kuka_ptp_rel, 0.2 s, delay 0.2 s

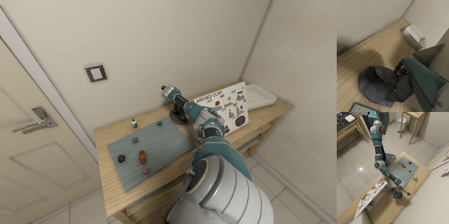R joints 26 60 -13 54 23 -88 92, 405 -711 68, 0 2 -100, -43 -90 -2, 24, tips 17 20 107, 17 72 108, 6 45 63, -10 43 56, -22 42 50. Torso joints 763. Base. Head -57 41. Camera 99 -79 672, 40 -63 -66, -84 -54 0

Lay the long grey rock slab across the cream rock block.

PTP_REL {A1 0.50, A2 -0.23, A3 -0.21, A4 -0.63, A5 -0.25, A6 0.26, A7 -0.19}
GRIP(9.2)
